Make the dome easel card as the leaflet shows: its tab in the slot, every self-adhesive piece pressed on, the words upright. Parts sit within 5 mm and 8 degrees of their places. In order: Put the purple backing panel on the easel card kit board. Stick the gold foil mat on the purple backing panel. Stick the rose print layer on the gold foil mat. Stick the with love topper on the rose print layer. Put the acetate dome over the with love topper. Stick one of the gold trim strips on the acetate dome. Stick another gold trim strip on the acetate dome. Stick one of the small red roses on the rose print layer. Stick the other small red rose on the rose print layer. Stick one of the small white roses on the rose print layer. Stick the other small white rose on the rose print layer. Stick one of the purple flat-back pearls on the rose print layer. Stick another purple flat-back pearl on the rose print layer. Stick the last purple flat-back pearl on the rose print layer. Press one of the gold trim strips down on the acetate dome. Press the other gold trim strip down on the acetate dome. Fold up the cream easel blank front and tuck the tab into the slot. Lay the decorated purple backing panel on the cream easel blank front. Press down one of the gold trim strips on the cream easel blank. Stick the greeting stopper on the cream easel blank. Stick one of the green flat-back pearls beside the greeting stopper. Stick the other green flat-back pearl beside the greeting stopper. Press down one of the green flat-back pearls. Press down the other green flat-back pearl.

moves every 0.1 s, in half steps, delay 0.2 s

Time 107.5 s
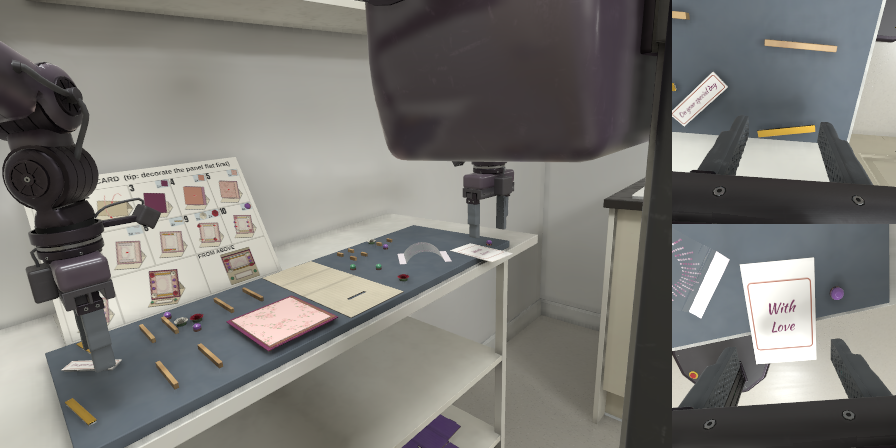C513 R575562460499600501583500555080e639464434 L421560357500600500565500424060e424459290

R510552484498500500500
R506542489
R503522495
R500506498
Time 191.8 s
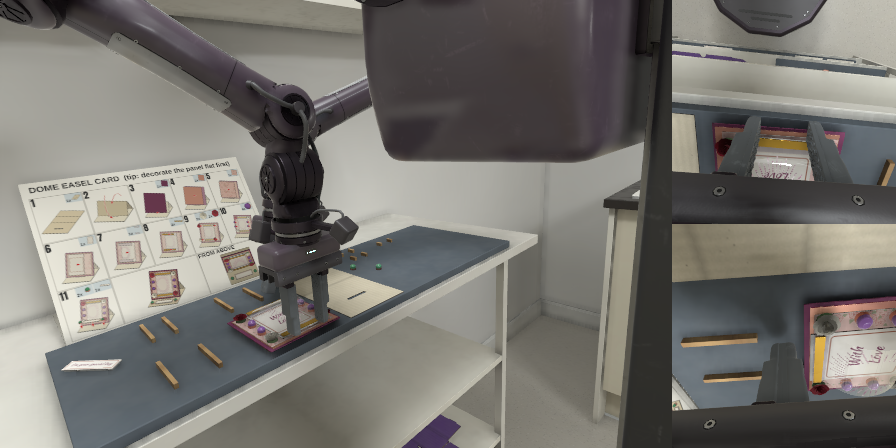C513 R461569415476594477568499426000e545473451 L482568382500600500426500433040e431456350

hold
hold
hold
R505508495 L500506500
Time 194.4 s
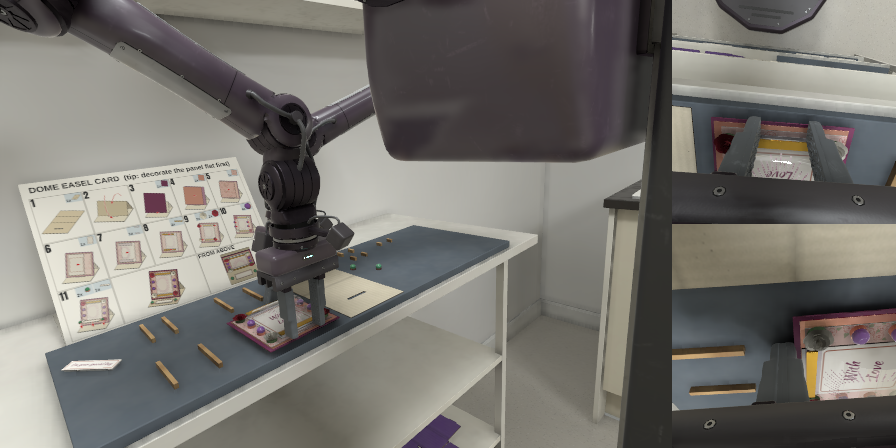C513 R462573413475594477567500426000e545476451 L481571384500600500426500433040e431458351

R491476496484500519500 L503492497
R488464487481500523500 L504488499
R497470483479500524500 L502488500
R512482482479500522500 L498490502
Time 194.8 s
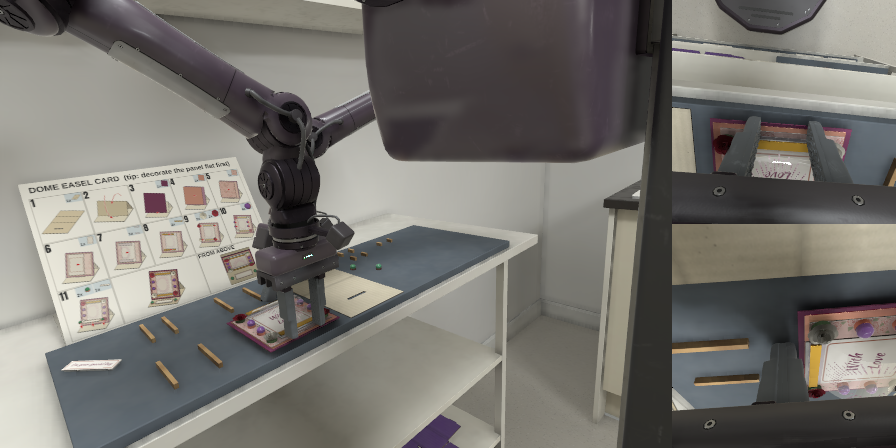C513 R461571413467590470568500426000e550478453 L481570384500600500426500433040e431457351

R518492481484500517500 L495496505
R518500481489500512500 L494500509
R512508484494500507500 L494504507
R506510491 L498508502
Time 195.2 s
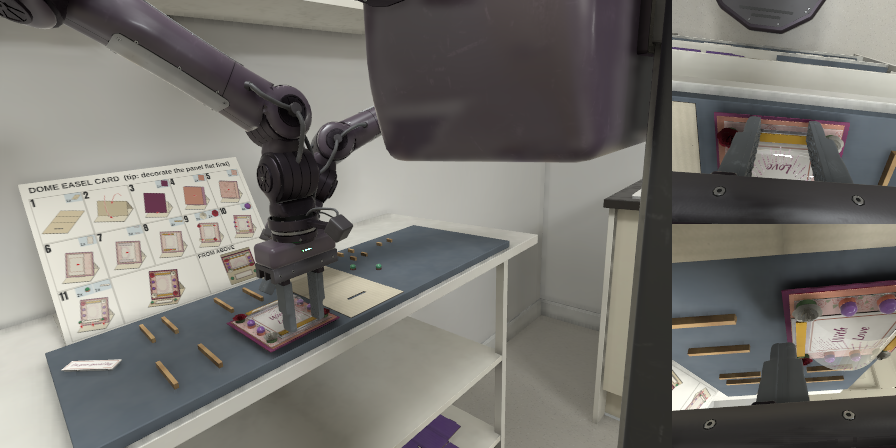C513 R462566410454578458567500426000e561482456 L480568384500600500426500433040e431456350

R503510497 L500510498
R502508498 L500508498
R502508498 L500506498
R502510498 L500508498
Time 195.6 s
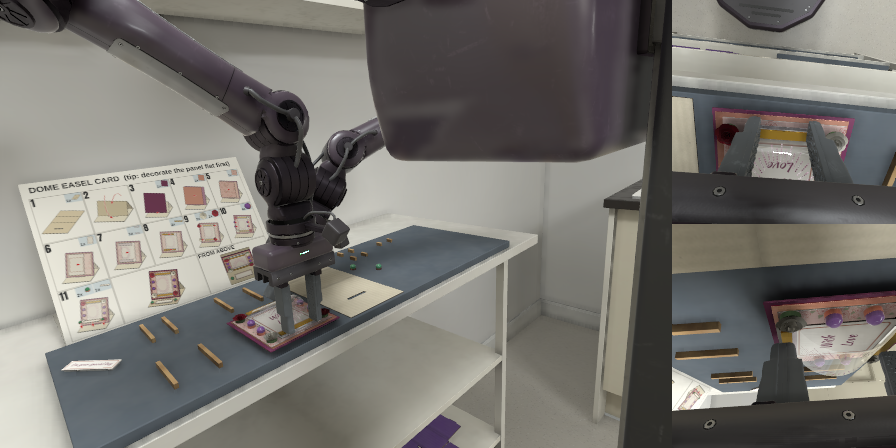C513 R463568408451576456567500426000e564484456 L479570386500600500426500433040e431457350

L500510498
hold
hold
R502476498 L500478498
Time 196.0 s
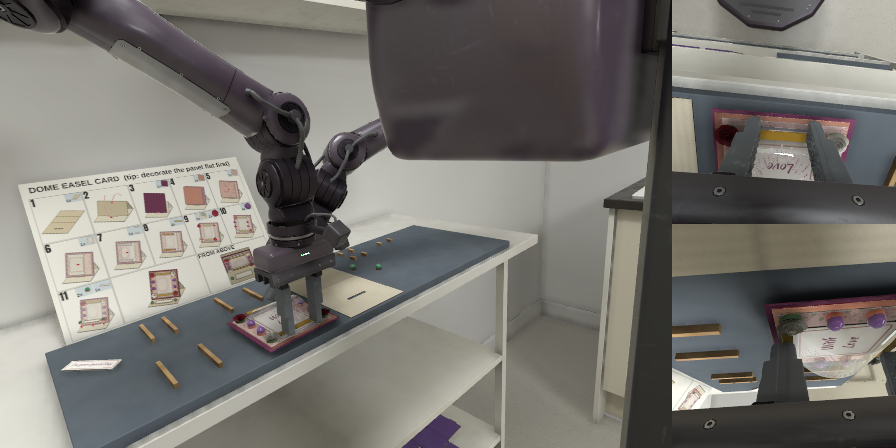C513 R463569408451575456567501426000e564485456 L479570386499600500426500433040e431457351

R502448502e504466511 L502450498500496498460
R500450518502500498500e500462510 L509452504502478492500
R506474540503500495500e499474506 L519474508503456486500
R503490572506500493500 L526490514506438483500
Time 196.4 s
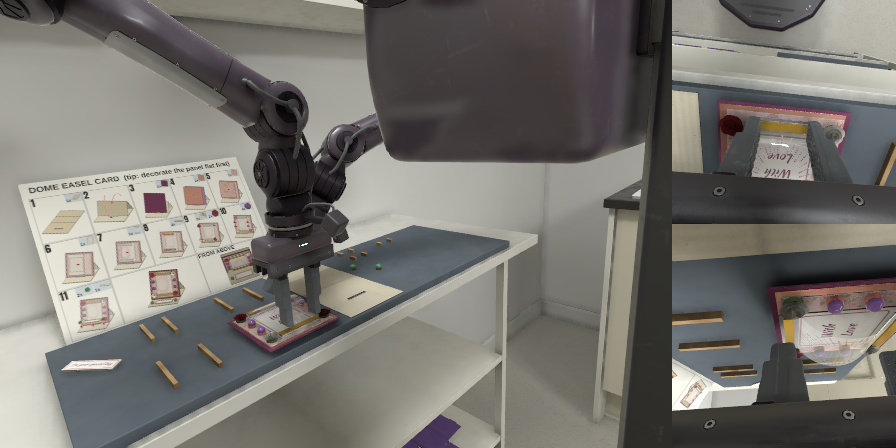C513 R463563409451575456567500426000e565481457 L479565386500600500427500432040e431454349

R504498599508500490500 L529496518506428481500e483522472
R503502613511502488500 L528498522507424479500e486528470
R503502613510502490500 L528500524507422477500e485536466
R505500610510502490500 L528498520507422477500e487536467
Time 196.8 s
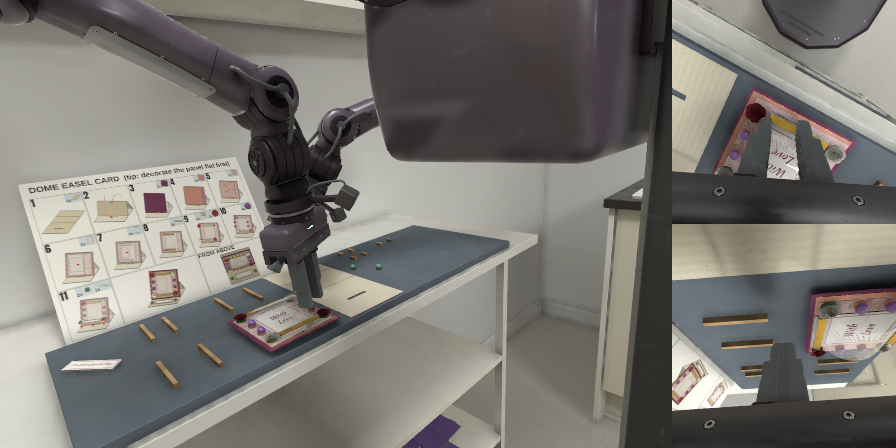C513 R464560424456580459567500426000e565475458 L484562389511599506464510407014e427457343

R503498611510502490500 L526496520509422477500e490532471
R506502608511500488500e452484486 L526498520508422479500
R505500603511500488500 L524496523507422479500e497536483
R503506584510502492500 L524496523507422477500e499542484
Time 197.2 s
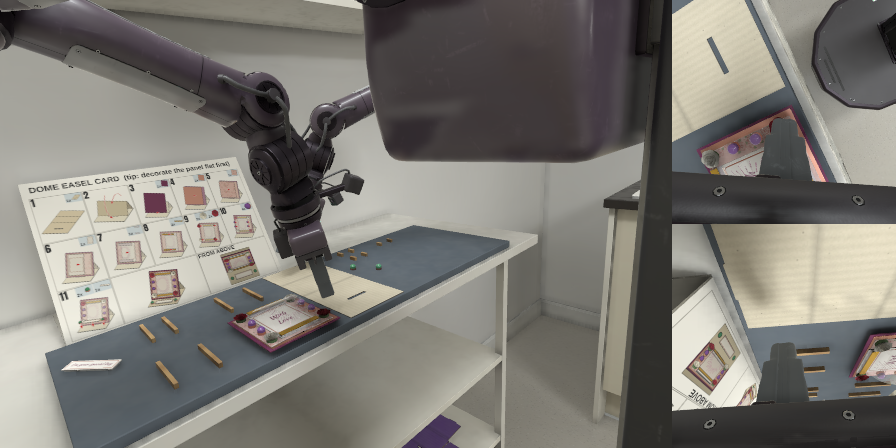C513 R464561450462586466566500425000e560471458 L490562394520596522525516405000e424464336

R505520554505502495500 L522502521507424477500e502544490
R502510527 L522498521509424477500e506538499
R503502507502500498500 L523500519507424479500
L519512516506436483500
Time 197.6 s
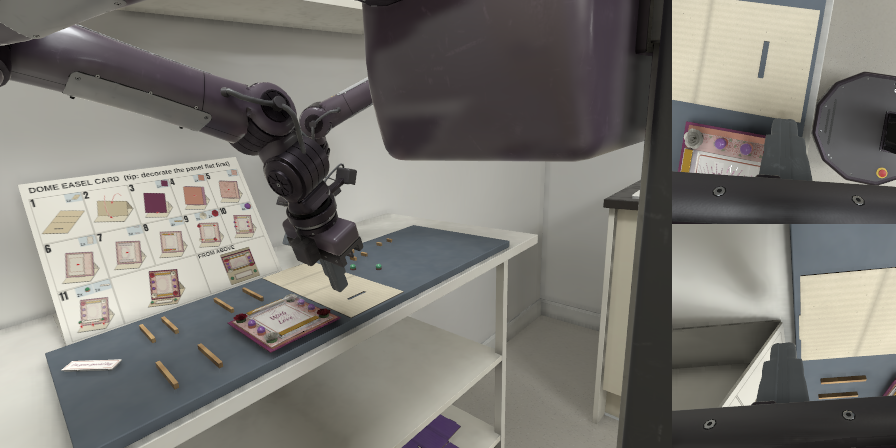C513 R465563468468590472566500425000e551469455 L495561400518591538577511437000e424473333

R503498497 L514524513505452487500
L507518506504474493500
hold
L500500498500500500500
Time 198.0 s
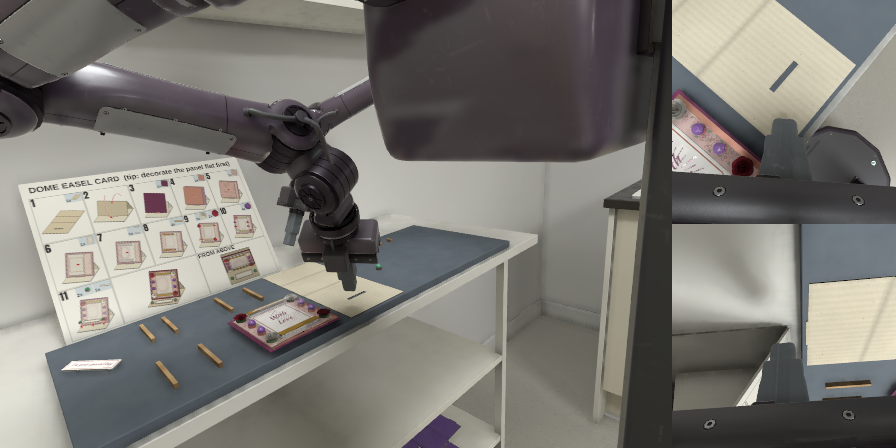C513 R465563469468591472566500425000e550469454 L499564404508587549598501481000e427482335

hold
R501502496 L503502497
R496518499 L501520496
R489536502 L500540498e504512499
